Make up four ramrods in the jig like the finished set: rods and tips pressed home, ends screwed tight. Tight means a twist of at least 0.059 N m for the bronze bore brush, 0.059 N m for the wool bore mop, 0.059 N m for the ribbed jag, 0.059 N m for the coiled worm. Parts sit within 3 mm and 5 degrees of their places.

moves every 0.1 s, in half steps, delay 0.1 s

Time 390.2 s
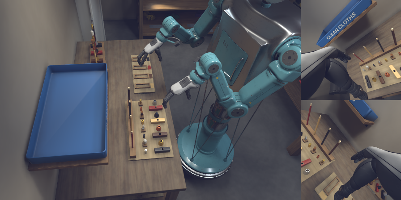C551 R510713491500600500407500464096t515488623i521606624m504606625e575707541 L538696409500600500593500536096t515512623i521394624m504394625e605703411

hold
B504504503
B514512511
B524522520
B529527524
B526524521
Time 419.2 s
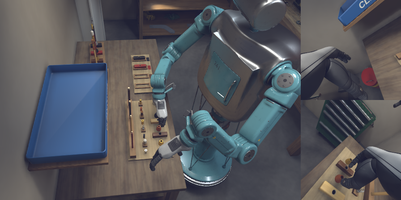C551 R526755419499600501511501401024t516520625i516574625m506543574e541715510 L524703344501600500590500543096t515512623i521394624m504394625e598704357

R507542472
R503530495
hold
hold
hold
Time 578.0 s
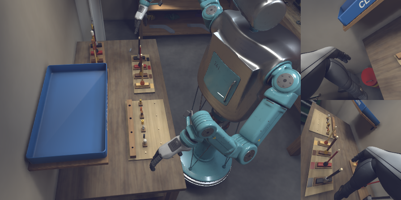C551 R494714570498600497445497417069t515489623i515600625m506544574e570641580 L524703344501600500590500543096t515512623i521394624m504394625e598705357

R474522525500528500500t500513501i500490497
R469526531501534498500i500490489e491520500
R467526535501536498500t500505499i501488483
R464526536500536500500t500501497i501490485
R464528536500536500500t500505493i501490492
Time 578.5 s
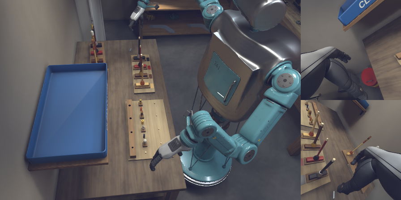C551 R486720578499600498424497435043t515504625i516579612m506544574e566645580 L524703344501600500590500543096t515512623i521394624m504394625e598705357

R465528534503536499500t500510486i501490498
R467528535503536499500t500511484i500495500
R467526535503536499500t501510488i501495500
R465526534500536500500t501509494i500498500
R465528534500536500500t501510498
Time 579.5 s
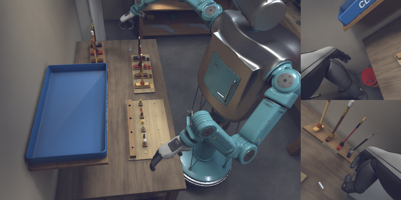C551 R469737596500600500400500497014t517525606i518564607m506543573e551654574 L524703344501600500590500543096t515512623i521394624m504394625e598705357

R509560496500508500500
R513544493 L500500500
R509528496
R505518494
R505518494
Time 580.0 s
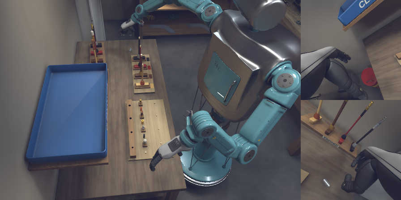C551 R470749595500600499400500503015t517526606i517568607m506544575e546660572 L524704344501600500590500543096t515512623i521394624m504394625e598705357

R505518494
R506518496
R507526495
R513542491
R520554488
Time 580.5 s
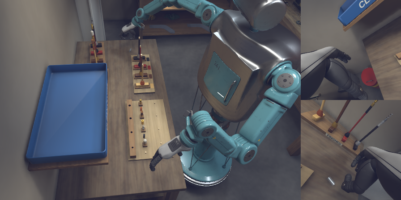C551 R472755594501600500400501503015t517526606i517568607m506544575e546663571 L524704344501600500590500543096t515512623i521394624m504394625e598705357

R519550489
R511536492
R504516496
R501504498
hold
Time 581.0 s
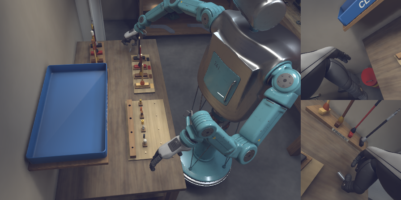C551 R475765591500600500400500503015t517526606i517568607m506544575e548670571 L524704344501600500590500543096t515512623i521394624m504394625e598705357

hold
R498522499500504500500
R499542497502506501500
R499550497502506501500e503556481
R498544499500504500500e503556477
R500536500e500548478
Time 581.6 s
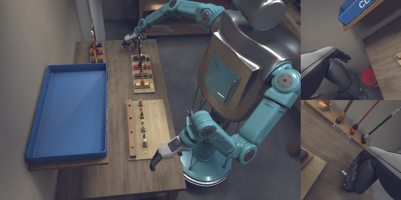C551 R475772591500600500400500506015t517526606i517568607m506544575e548678568 L524704344501600500590500543096t515512623i521394624m504394625e598705357

R500526500e498534481
R500516500
hold
Ri500500501
hold
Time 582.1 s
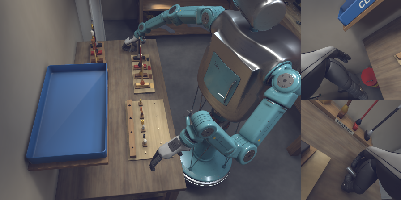C551 R475777591500600500400500507014t517526606i517567607m506544575e548686564 L524703344501600500590500543096t515512623i521394624m504394625e598705357

Rt500502500i500498501
Rt500505500i500496500
Ri500495500
Ri500495500
Rt500502500i500496500
Ri500496500
Rt500502500i500496500
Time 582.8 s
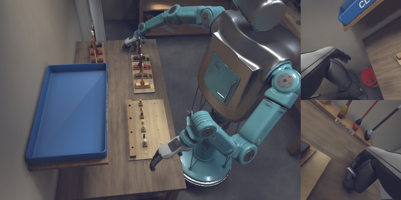C551 R475777591500600500400500507007t517531606i518562607m506544574e548686564 L524704344501600500590500543096t515512623i521394624m504394625e598705357

Rt500503500i500496501
Rt500503500i500496501
Rt500499500i500500501
Rt500501499i500499499m500500499
Rt501503498i501497498m500500497
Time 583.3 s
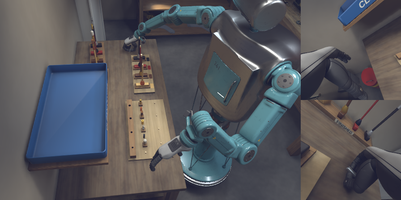C551 R474777591500600500400500507003t517533607i518558608m506544574e548686564 L524704344501600500590500543096t515512623i521394624m504394625e598705357

hold
Rt501504499i501496499m500500497
Rm500500497
Rm500500497
Ri500496498m500500497
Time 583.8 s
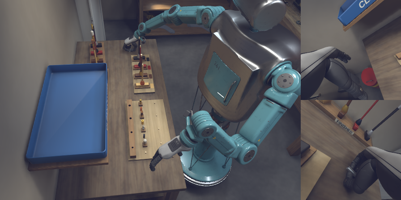C551 R475777591500600500400500507002t518534606i519558607m506544570e548686564 L524704344501600500590500543096t515512623i521394624m504394625e598705357

R500500500t500504498m500500497
R500496500
R502488501i501496499m500500497
R500484500
R500482500m500500497
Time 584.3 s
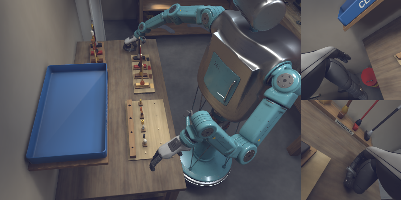C551 R475776591500600500400500507001t517534606i518557607m506544566e548684565 L524704344501600500590499543096t515512623i521394624m504394625e598705357

R500474500e512474517
R500464500e512464521
R500462500m500501499e508460520
R498466499e506462514
R498480499e503480508
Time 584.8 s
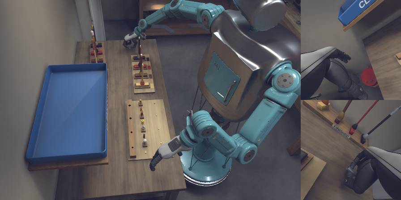C551 R475769591500600500400500507001t517534606i519557608m506544563e550676570 L524703344501600500590500543096t515512623i521394624m504394625e598705357

Re501494503
hold
hold
Rt501504498i500495497
Rt501506497i501493496e506504501
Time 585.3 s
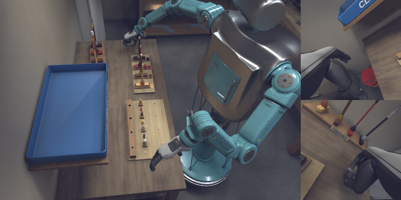C551 R475766591500600500400500507002t517534606i519557608m506545563e551673571 L524704344501600500590499543096t515512623i521394624m504394625e598705357

Re511510501
R500500500t501507497e515516501
Re515518501
Re513518500
Re516520499
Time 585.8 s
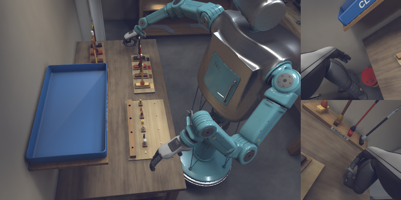C551 R475766591500600500400500507001t518535606i519557607m506545563e553676571 L524704344501600500590500543096t515512623i521394624m504394625e598705357

Re517526497
Re521530495
R502488501504500502500e523514503
R504462504510496507500e527474522
R506440505513490509500e529442532
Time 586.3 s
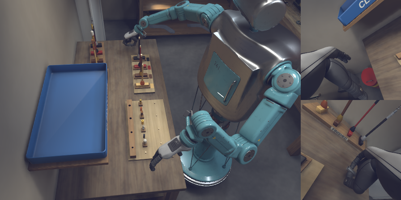C551 R475764591499600502400499507001t518535606i519557607m506545563e558682571 L524703344501600500590500543096t515512623i521394624m504394625e598705357

R506430501515488510500e538446530
R505426498517488511500e551474523
R508420502520486514500e568500516
R510418503525484517500e572522507
R513426500527482518500e572534498
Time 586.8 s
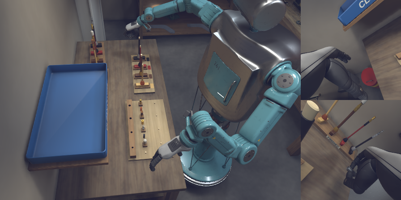C551 R476745592487598517401488494001t518535606i519557607m506545563e571673578 L524704344501600500590499543096t515512623i521394624m504394625e598705357

R513440496529482519500e563540491
R513454491529482519500e553524493
R513464488529480519500
R515470488528480516500
R515470488527482518500
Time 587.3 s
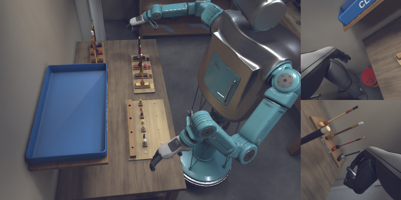C551 R479730591466586538407476472001t518535606i519557607m506545563e587680577 L524704344501600500590500543096t515512623i521394624m504394625e598705357

R514470485527482518500
R515470488527482518500
R515472488527482518500
R515472488527480518500
R515470488527480518500
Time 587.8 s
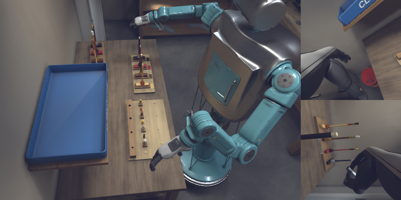C551 R483721588446567550418471450001t518535606i519557607m506545563e598682575 L524704344501600500590500543096t515512623i521394624m504394625e598705357

R514470489527482518500
R514472489527482518500
R513474488527482518500
R513478484527482518500
R513482479527480518500
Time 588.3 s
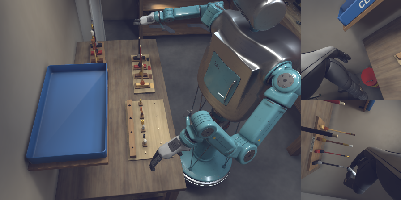C551 R486713585427543553433475430001t518535606i519557607m506545563e605680574 L524704344501600500590500543096t515512623i521394624m504394625e598705357

R513488475529480519500
R510492471529482519500
R506498465527482518500
R507500463527482518500
R507500463527482518500
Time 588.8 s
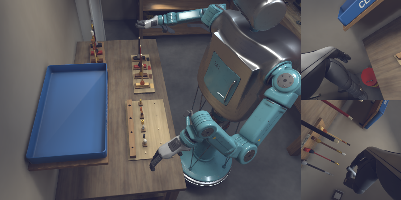C551 R488709577413516547451485414001t518535606i519557607m506545563e610683571 L524704344501600500590500543096t515512623i521394624m504394625e598705357

R507502463527480518500
R505508462527480518500
R505514462524484514500
R505524469515490510500
R505530478507494504500
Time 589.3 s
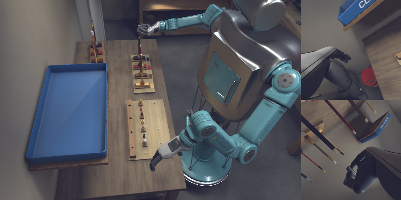C551 R489711566406493534466500406001t518535606i519557607m506545563e610687568 L524704344501600500590500543096t515512623i521394624m504394625e598705357

R501522489
hold
R500500500500500500500
hold
R500502500
R500514500499500493500
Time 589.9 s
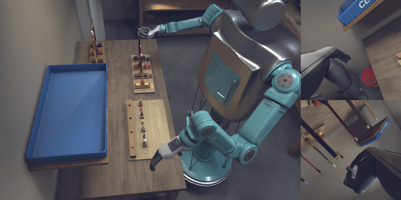C551 R490714564406491532468502405001t518535606i519557607m506545563e610690567 L524704344501600500590500543096t515512623i521394624m504394625e598705357

R499522502500500487500
R501526503499500484500
R501524503500500487500
R500514500500500491500
hold
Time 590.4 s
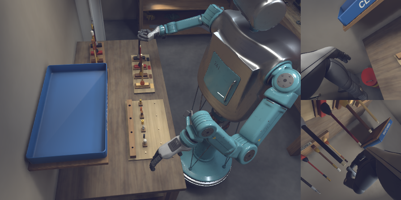C551 R490720564405501532468505405001t518535606i519557607m506545563e609688569 L524704344501600500590500543096t515512623i521394624m504394625e598705357

hold
hold
R500504500
R502508501
R502508501
R500506500
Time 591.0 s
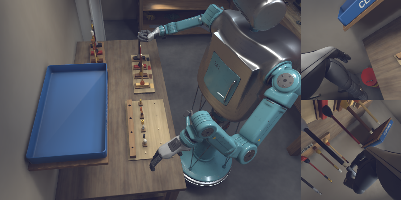C551 R490721564405502532468505405001t518535606i519557607m506545563e608687569 L524704344501600500590500543096t515512623i521394624m504394625e598705357

R500506500
R500506500t502506498i501493496
R500504500
R500504500
hold
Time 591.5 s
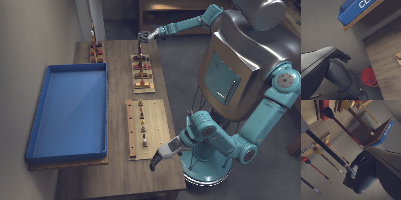C551 R490723564405502532468505405002t518534606i519557607m506545563e608688569 L524704344501600500590500543096t515512623i521394624m504394625e598705357

hold
hold
R500502500500508500500
R500504500500514500500
R501504498500516500500
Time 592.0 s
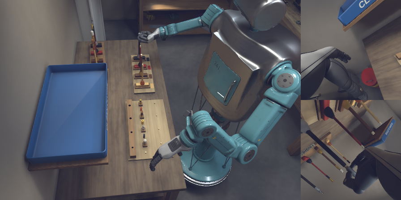C551 R490723564406502535465505407002t518534606i519556607m506545563e609689568 L524704344501600500590500543096t515512623i521394624m504394625e598705357

R498504499500518500500
R498504499500518500500
R500504500500518500500
R500504500500518500500
R498506499501516498500
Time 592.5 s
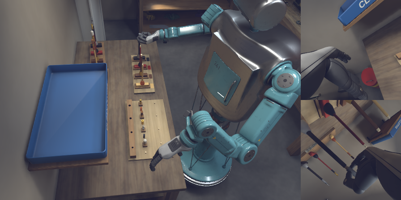C551 R490723565414502551449505414002t518534606i519556607m506545563e613700558 L524704344501600500590500543096t515512623i521394624m504394625e598705357

R500506500501510498500
R499504502
hold
R499504502
hold
R500502500496500498500
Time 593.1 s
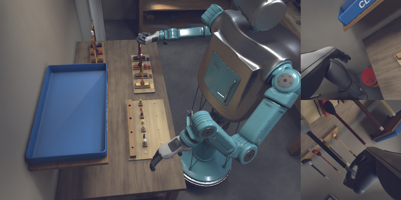C551 R490724565417502555445506417002t518534606i519556607m506545563e613703555 L524704344501600500590500543096t515512623i521394624m504394625e598705357

R500500500496500496500
R499498502493500492500
R498498504489500490500
R499500502487500489500
R499502502487498489500
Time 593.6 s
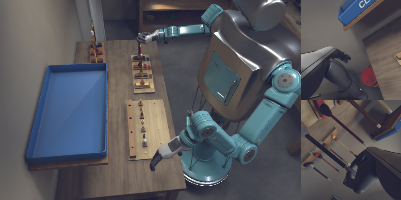C551 R490724565417511555445503416002t518534607i519556607m506545563e613700558 L524704344501600500590500543096t515512623i521394624m504394625e598705357

R499502502493492492500
R499502502499486497500t501508496i501494497
R501504503500482500500
R502504501500480500500
R500504500500480500500
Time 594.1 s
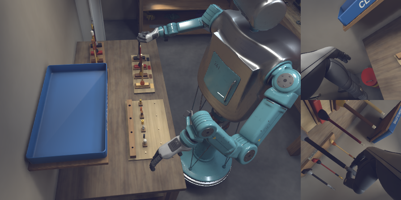C551 R490724565411517543457502410001t517535606i519557607m506545563e610688568 L524704344501600500590500543096t515512623i521394624m504394625e598705357

R499504502500480500500
R501504503500482500500e476464526
R502504501500482500500
hold
hold
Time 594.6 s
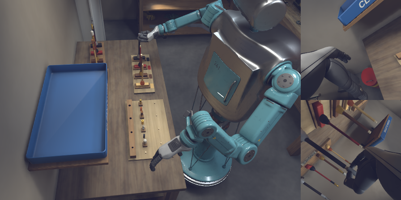C551 R490724564406518530470502405001t517535606i519557607m506545563e605680574 L524704344501600500590499543096t515512623i521394624m504394625e598705357

hold
R499502502497500501500
R497500501495500502500
R498498499494500504500
R498498499491500504500
hold
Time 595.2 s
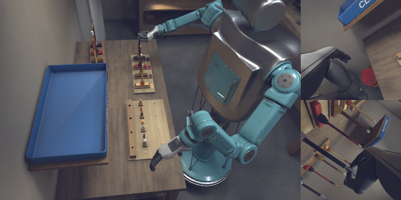C551 R490724564406518529470499404001t517535606i519557607m506545563e605680574 L524704344501600500590500543096t515512623i521394624m504394625e598705357

hold
hold
R500500500501500503500
R500500500503500504500
R500502500504500506500t501507498
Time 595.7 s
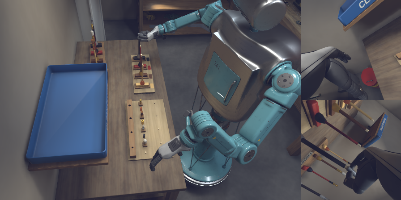C551 R489724564406517528471495405001t518535606i519557607m506545563e605681574 L524703344501600500590500543096t515512623i521394624m504394625e598705357

R500502500504500509500
R501500498506500510500
R501500498506500510500
R500500500506500510500
R500502500505500507500
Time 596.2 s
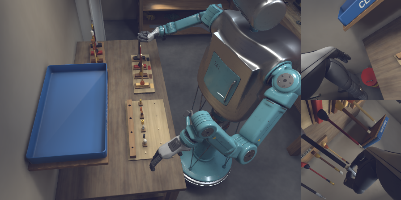C551 R489723564405508529471498404001t517535606i519557607m506545563e606685571 L524704344501600500590500543096t515512623i521394624m504394625e598705357

R500502500503500504500
hold
hold
R500500500499500502500
R500500500500500504500
R500500500501500507500
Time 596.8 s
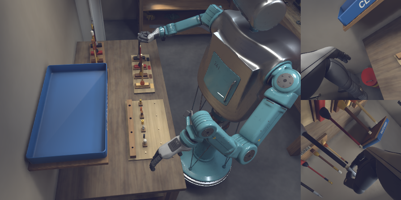C551 R490723564404504529471499404001t517534607i519557607m506545563e606687570 L524704344501600500590500543096t515512623i521394624m504394625e598705357

R500502500502500510500
R503502499502500510500
R503502499501500507500
hold
hold
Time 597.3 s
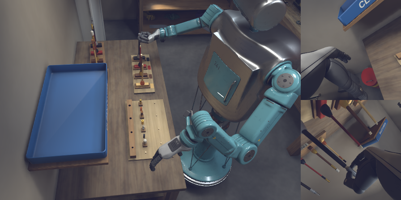C551 R490723564404496529471497404001t517534607i519557607m506545563e607691568 L524704344501600500590500543096t515512623i521394624m504394625e598705357

hold
R499502502500498500500
R499502502500486500500
R501502503500474500500e463462533
R501502503500468500500
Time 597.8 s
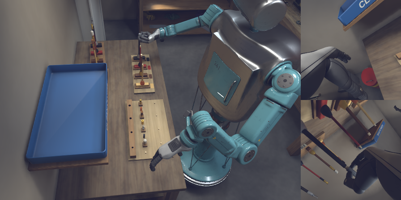C551 R490723564403496522478497403001t517535607i519557607m506545563e605690569 L524704344501600500590500543096t515512623i521394624m504394625e598705357

R499502502500472500500
R498502499500494500500
R498504499500518500500
R500502500500530500500t503507497
R500502500500534500500
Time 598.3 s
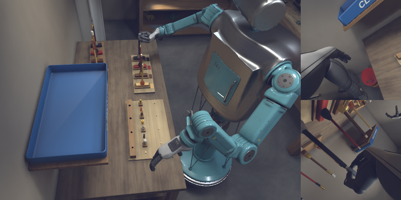C551 R490723564402496517483497402001t517535607i519557607m506545563e601685573 L524704344501600500590500543096t515512623i521394624m504394625e598705357

R499504497500534500500
R498504499500530500500
R498502499500512500500
R499504502500494500500
R499504502500486500500
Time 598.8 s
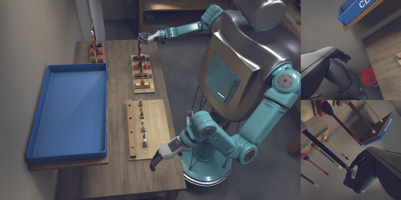C551 R490723564407496537463497407001t518534607i519557607m506545563e609695564 L524704344501600500590500543096t515512623i521394624m504394625e598705357

R499504502498486499500
R500502500498490499500
R500502500500496500500
hold
hold
R499504502500494500500
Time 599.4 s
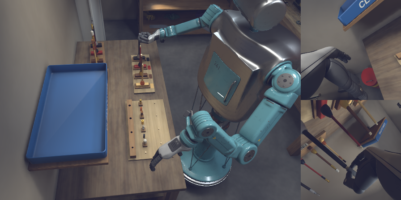C551 R490724564404496529471497404001t518534607i519557607m506545563e606691568 L524704344501600500590500543096t515512623i521394624m504394625e598705357

R498504504500488500500
R498504504500486500500
R499504502500488500500
R497504501500498500500
R497504501500508500500
